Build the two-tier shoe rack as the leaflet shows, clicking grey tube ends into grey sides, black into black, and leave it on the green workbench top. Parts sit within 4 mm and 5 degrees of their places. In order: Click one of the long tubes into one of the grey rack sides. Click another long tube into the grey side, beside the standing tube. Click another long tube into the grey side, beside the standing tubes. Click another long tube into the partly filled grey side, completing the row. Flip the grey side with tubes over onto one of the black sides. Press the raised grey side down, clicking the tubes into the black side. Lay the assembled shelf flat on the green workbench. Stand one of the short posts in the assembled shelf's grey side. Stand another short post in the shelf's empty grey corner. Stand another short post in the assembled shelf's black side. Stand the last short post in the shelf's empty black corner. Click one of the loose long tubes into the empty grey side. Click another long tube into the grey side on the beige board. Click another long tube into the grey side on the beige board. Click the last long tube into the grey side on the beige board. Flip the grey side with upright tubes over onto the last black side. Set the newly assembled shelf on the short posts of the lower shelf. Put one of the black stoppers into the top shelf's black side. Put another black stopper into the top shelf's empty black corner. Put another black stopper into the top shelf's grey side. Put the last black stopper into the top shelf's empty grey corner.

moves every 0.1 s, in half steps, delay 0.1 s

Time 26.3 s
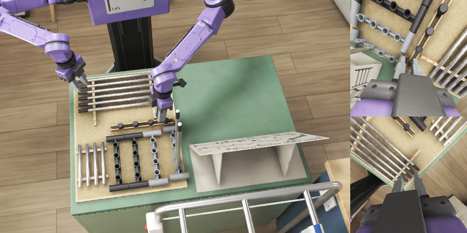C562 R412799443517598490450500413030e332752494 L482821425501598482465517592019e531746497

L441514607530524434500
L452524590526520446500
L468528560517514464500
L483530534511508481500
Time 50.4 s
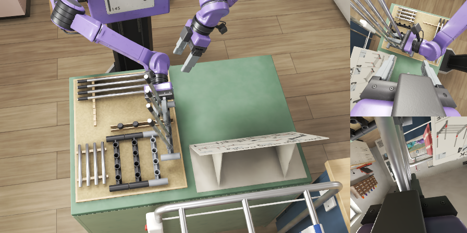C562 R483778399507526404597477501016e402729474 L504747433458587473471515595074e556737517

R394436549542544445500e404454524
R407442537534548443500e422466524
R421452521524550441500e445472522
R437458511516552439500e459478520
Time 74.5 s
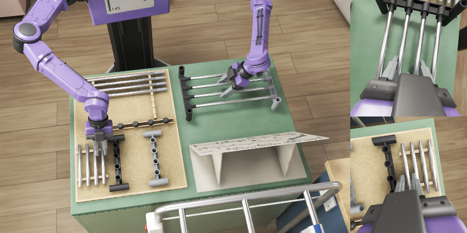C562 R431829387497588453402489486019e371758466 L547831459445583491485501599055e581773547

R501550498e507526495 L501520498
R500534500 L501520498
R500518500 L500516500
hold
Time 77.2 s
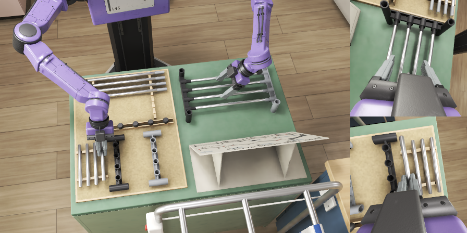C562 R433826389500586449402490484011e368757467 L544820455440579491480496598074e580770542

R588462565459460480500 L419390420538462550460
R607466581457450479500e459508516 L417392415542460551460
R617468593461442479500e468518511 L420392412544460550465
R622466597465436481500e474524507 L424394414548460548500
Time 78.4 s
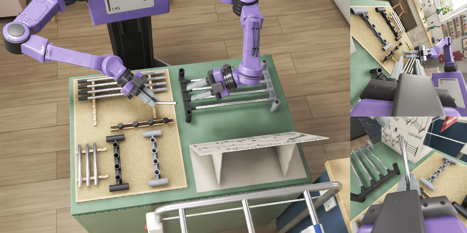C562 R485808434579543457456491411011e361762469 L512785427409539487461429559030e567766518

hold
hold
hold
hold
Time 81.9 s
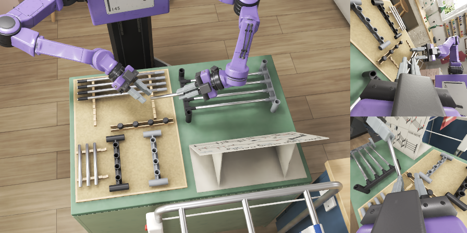C562 R470808432570551451445494417030e353755474 L505792430411542485458431559012e569768521

R407550395532566531489 L632474513493488468500
R400546389532568531500 L651470513492486463500e528466552
R390540387533570529500 L661468516491484460500e527472551
R382534385531568528500 L665468518491484458500
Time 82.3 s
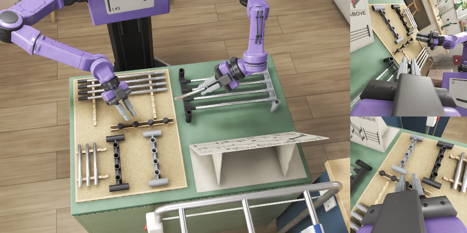C562 R454816413538571441418495443019e358749473 L529787433422558476441445558012e574762530

R376526384531564524500 L667468517491482458500
R373520387530560521500 L669468518494480457500
R383518398526552515500e535506484 L669470518495478455500
R402524417521542512500e531518482 L671470519496476454500
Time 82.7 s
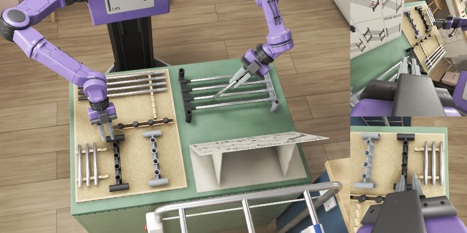C562 R433820394507584447404491474019e365747470 L558781436442574465423464552012e577757537

R431534444514528509500 L672470517496474454500
R462536468508516506500 L674470513499472453500e497480505
R484528488 L659480511499472455500
R495516496 L636496508500476462500
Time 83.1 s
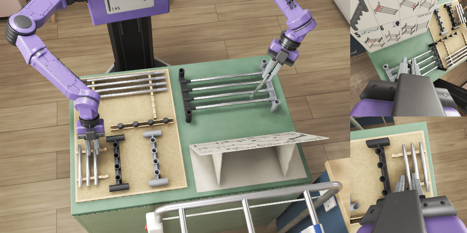C562 R424825386497588452402489486019e368751468 L587777439470585458409487539012e577753538

L598512505501482471500
L559522502500488482500
L527522500
hold
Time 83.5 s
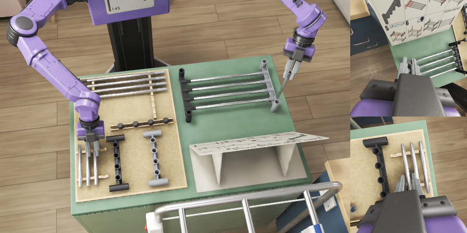C562 R424826386497588452402489486019e368751468 L600779440485588456405499531012e577753539

hold
hold
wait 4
R500516500501500498500 L499510497501500498500
R500536500 L499524497
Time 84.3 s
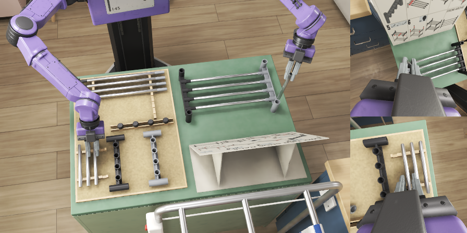C562 R424826386497588452402489486019e368751468 L601780440485588456405500531012e577753539

R500552500 L500538496
R500552500 L501544498
R502536501 L501546498
R502516501498500499481 L500544500
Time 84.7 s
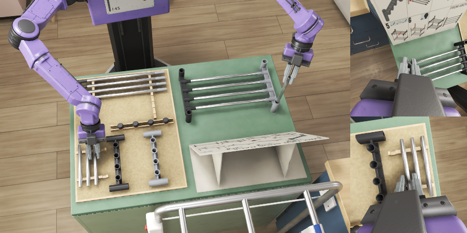C562 R424834386497588453402489486019e370754467 L601786439486589456405500531012e578755540

L500540500
L499534502
L499522502
hold
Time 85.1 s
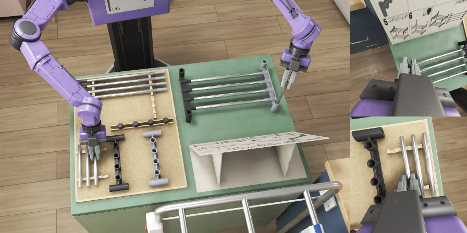C562 R424835386498588452402490486011e370754467 L601793439486589456405500531012e579757541

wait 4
L500500500500500500500
hold
hold
hold
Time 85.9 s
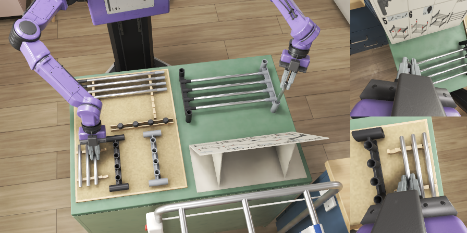C562 R424835386498588452402490486011e370754467 L601794439486588455405500531012e579757541

L500500500500500500518
hold
hold
hold
R498496499 L500496500
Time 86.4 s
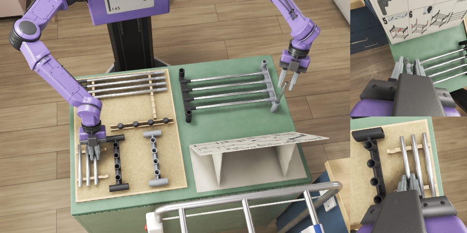C562 R424835386498588452402490486011e370754467 L601794439486588456405500531030e579757541

R498486499 L498484499
R502470501 L495464497502500501500
R507448503501498498500 L484442497503498504500
R525432508502490496500 L465430494505494509500
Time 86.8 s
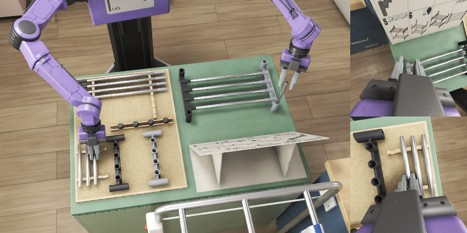C562 R424833386498588452402490486011e369752467 L600790439485589456405500531030e578755540

R554422517504476491500e488478510 L430436488507488517500
R591420528503460486500e490488506 L394452480509484527500
R622420542500446478500 L360472472514478536500
R643426554494438471500 L341484470516476541500
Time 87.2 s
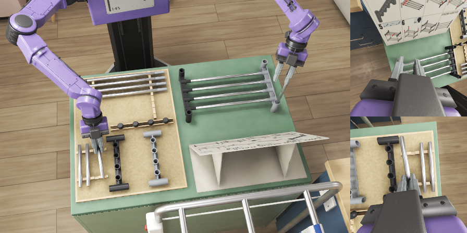C562 R434820389510588454404495471011e368749468 L588780437479588458404488524030e576751537

R652434563488436465500e488508503 L331490467518476546500e486492473
R653444574479438461500e484520501 L330490466517478548500e484498468
R648454581469440458500e480528499 L329490464517480548500e481500462
R639466585463442457500e483532498 L331488458516484550500e474498452
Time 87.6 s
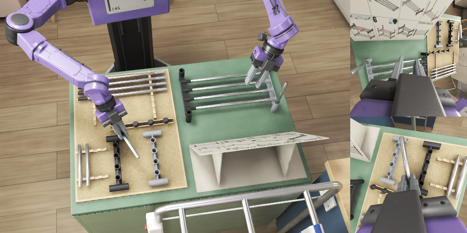C562 R460808401543579457422509438011e366751469 L559778431461584462408461508030e573750532

R630474590457446457500e488540497 L334488453518492551500e464502436
R621484594453448459500e493556492 L347492453518500551500e457510428
R614492595452450461500 L364500459517508544500e454516429
R597496589454456467500 L392512470513512533500
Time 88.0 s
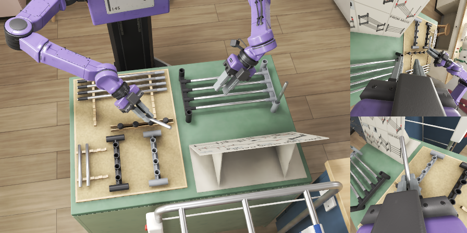C562 R482804416573555459448505415011e365759467 L532776423440574469423436498030e567750521

R572500571464466474500 L425520486506510521500
R547498550476478481500 L455520496502506510500
R524500525487488489500
hold
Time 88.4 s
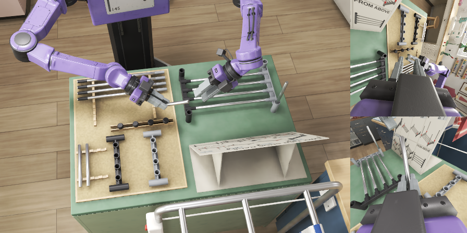C562 R494804427587535465465493406011e366772467 L519779420430567475431428499030e564753516

hold
L500500500
hold
R499500502
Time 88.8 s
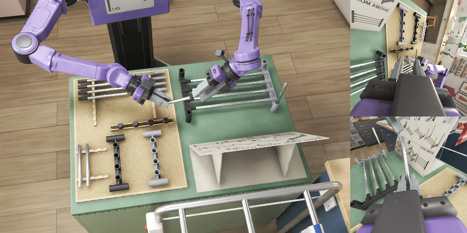C562 R495804428588534466466493406011e366772467 L518780420430567476431428499030e564753517

hold
hold
R500500500
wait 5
L502500501
hold
hold
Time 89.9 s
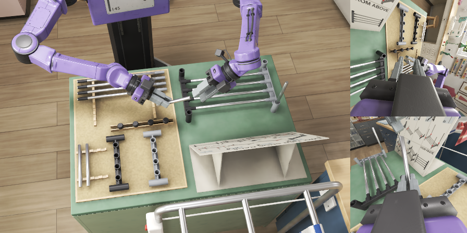C562 R495804428588534466466493406011e366772467 L519780420430567475431428500030e564753517

L500500500
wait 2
L495504502
L489510504
L479520507
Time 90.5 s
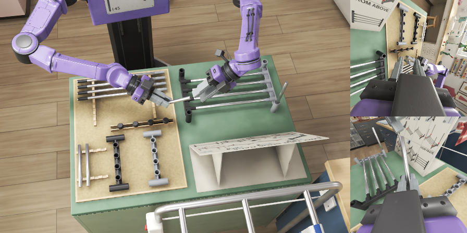C562 R495804428588534466466493406011e366772467 L518780420430567476431428500030e564753517

L469528509
L459534511
L457536510
L464530509
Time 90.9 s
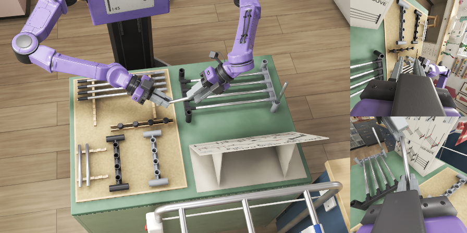C562 R495804428588534466466493406011e366772467 L512785422430567475431428499030e565754518

L474524507
L486514506
L494506504501500503471
L497500501
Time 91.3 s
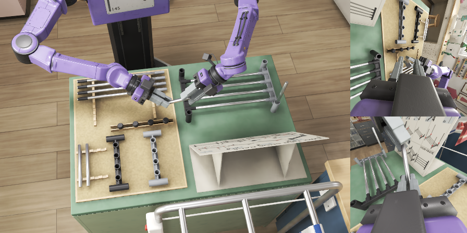C562 R495804428588534466466493406011e366772467 L509789423430567476431428499018e566755518

L500496500
L500496500500500500500
L500496500
hold
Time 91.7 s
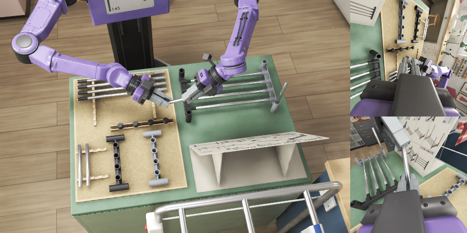C562 R495804428588533466466493406011e366772467 L509789423430567476431428499011e565755518

hold
hold
hold
L500496500
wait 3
R499502502500500500519
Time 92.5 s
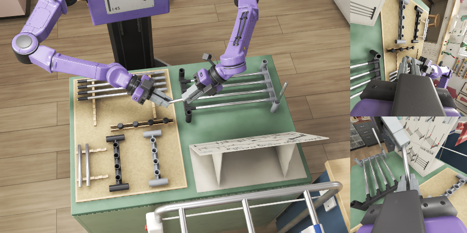C562 R495803428588533466466493406011e365773467 L509788423430567476431428499011e565755518

hold
hold
hold
R495496502
R482492509
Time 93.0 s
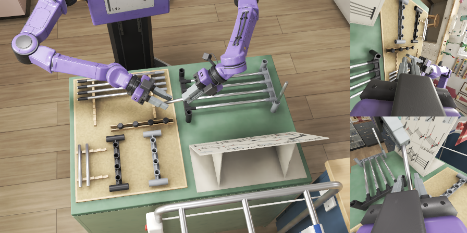C562 R494804428588533466466493406030e365773467 L509788423430567476431427499011e565755518

R465488512500504500500
R451484514503512499500
R453488506505526498500 L505498504499498497500
R468500489510546498500 L517496515498496495500
